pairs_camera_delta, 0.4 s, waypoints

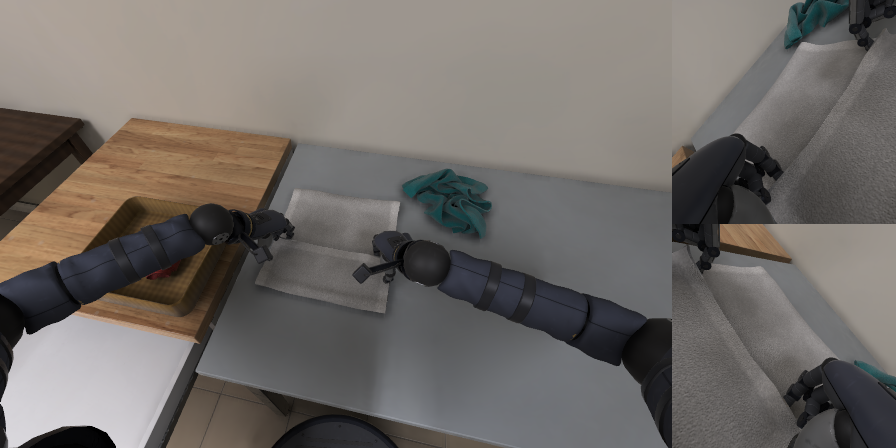R 105 95 713, -1 58 82, -24 -79 56, 32, tips 15 14 124, 15 79 125, 6 43 74, -10 40 66, -21 39 60. L -136 54 746, 3 58 81, -62 65 -44, 32, tips 15 -14 124, 15 -79 125, 6 -43 74, -10 -40 66, -21 -39 60. Base. Head 4 52. Camera 1448, 0 -62 -79

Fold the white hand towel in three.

R: position x=+5 y=-29 z=+4 grip=-1 thumb thumb_x=+0 thumb_y=+0 thumb_z=+0 index index_x=+0 index_y=-1 index_z=+0 middle middle_x=+0 middle_y=+0 middle_z=+0 ring ring_x=+0 ring_y=+0 ring_z=+1 little little_x=+0 little_y=+1 little_z=+0 | L: position x=+5 y=-29 z=+4 grip=-1 thumb thumb_x=+0 thumb_y=-1 thumb_z=+0 index index_x=+0 index_y=+1 index_z=+0 middle middle_x=+0 middle_y=+0 middle_z=+0 ring ring_x=+0 ring_y=+0 ring_z=+0 little little_x=+1 little_y=+0 little_z=-1 | base forward=+0 left=+0 turn_left=+0.0 | head pan=+0.0 tilt=-0.1
